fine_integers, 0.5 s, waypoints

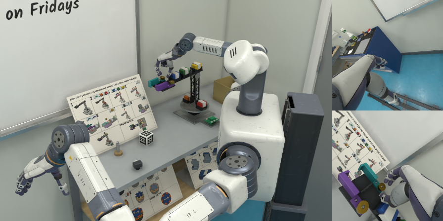R 446 -656 290, 7 -6 -100, 96 -27 8, 30, tips 16 25 124, 24 70 125, 6 70 125, -10 41 66, -22 39 60. L 599 309 332, 0 0 -100, -100 0 0, 96, tips 15 12 123, 21 -106 124, 4 -106 125, -13 -107 122, -28 -104 102. Base. Camera 122 1047 1039, 16 -86 -48, -98 -19 1
44571,-65561,29018,24313,18420,267,3013,1581,2472,12422,2358,6980,12536,636,6989,12500,-993,4069,6571,-2151,3890,5972,59889,30949,33157,22211,-22209,4,9600,1506,1197,12309,2111,-10565,12424,397,-10618,12530,-1255,-10692,12153,-2814,-10437,10222,0,0,0

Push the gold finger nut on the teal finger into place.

44537,-65581,31032,24987,17581,308,3385,1280,2192,12420,2358,7080,12536,636,7089,12500,-995,4074,6551,-2093,3903,5900,59878,30911,33173,22213,-22212,1,9600,1503,1196,12309,2112,-10563,12425,397,-10617,12531,-1257,-10692,12153,-2815,-10436,10223,-2,-2,-2
